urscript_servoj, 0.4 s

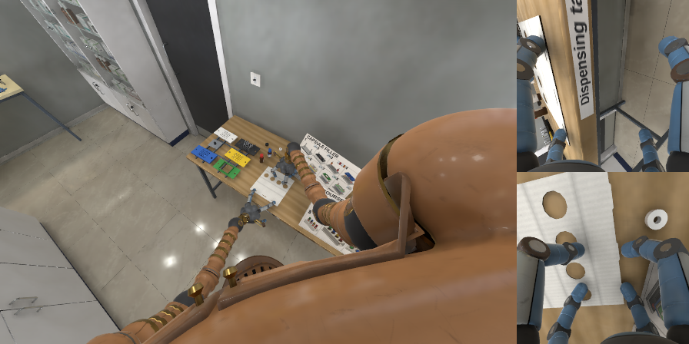R joints 59 20 -50 71 21 -84 102, 602 -452 824, 2 10 -100, -42 -90 -10, 82, tips 0 -49 179, 50 0 179, 3 52 180, -50 0 179. L joints -34 2 -8 61 48 -18 -13, 495 -222 752, 40 -68 -62, -83 3 -56, 195, tips 0 110 179, 111 0 178, 0 -110 179, -110 0 179. Torso joints 622. Base. Head -25 57. Camera 97 -32 1853, 49 -23 -84, -42 -91 0
servoj([1.0358, 0.3536, -0.8795, 1.2327, 0.3698, -1.4657, 1.7753]) # right
rq_move(148) # right
set_thumb([0.000, -0.049, 0.179]) # right
set_index([0.050, 0.000, 0.179]) # right
set_middle([0.003, 0.052, 0.180]) # right
set_ring([-0.050, 0.000, 0.179]) # right
servoj([-0.5951, 0.0367, -0.1445, 1.0602, 0.8460, -0.3205, -0.2263]) # left
rq_move(0) # left
set_thumb([0.000, 0.110, 0.179]) # left
set_index([0.111, 0.000, 0.178]) # left
set_middle([0.000, -0.110, 0.179]) # left
set_ring([-0.110, 0.000, 0.179]) # left
set_torso([0.622])
set_base([0.000, 0.000, 0.0000])
set_head([-0.4317, 0.9940])

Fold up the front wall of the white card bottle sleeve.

servoj([0.9232, 0.4491, -0.8782, 1.1198, 0.3940, -1.5503, 1.8511]) # right
rq_move(151) # right
set_middle([-0.004, 0.050, 0.179]) # right
servoj([-0.5978, 0.0426, -0.1435, 1.0506, 0.7924, -0.3341, -0.1729]) # left
rq_move(14) # left
set_index([0.102, 0.006, 0.181]) # left
set_middle([-0.006, -0.101, 0.181]) # left
set_base([0.000, 0.000, 0.0004])
